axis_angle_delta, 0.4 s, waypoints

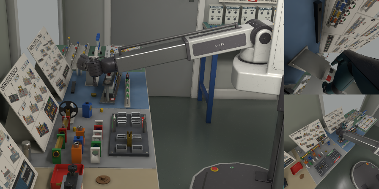R 870 97 112, -4 -97 -22, 100 -5 1, 34, tips 15 11 122, 15 84 123, 6 36 86, -9 31 78, -18 32 70. Base. Camera 61 2127 849, 23 -90 -38, -96 -26 3

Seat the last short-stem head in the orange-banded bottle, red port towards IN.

position: 0.0 -0.1 2.5; gripper: 3.4; thumb: 0.0 0.0 0.0; index: 0.0 -0.1 0.0; middle: 0.0 0.0 0.0; ring: 0.0 0.0 0.0; little: 0.0 0.0 0.1
base: 0.0 0.0 0.0
